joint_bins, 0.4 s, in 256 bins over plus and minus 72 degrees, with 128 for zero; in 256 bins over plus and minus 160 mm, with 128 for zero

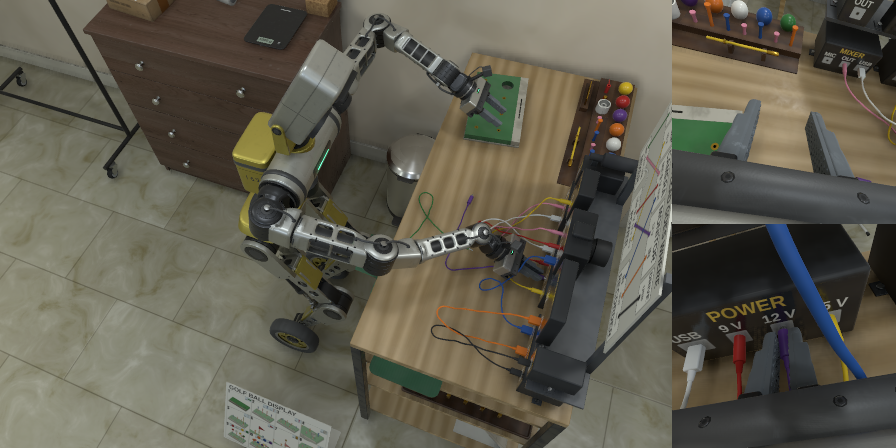R joints 79 -1 -99 42 26 -45 -99, 734 -19 865, 87 -2 -49, -2 -100 0, 10. L joints 125 86 -121 118 -121 47 44, 512 383 1006, 82 -1 -57, -2 -100 0, 45. Torso joints 346. Base. Camera 582 -847 2292, -26 47 -84, 93 37 -7

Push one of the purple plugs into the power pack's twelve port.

128 126 128 122 129 131 125 0 128 128 128 128 128 128 128 103 128 128 128 128
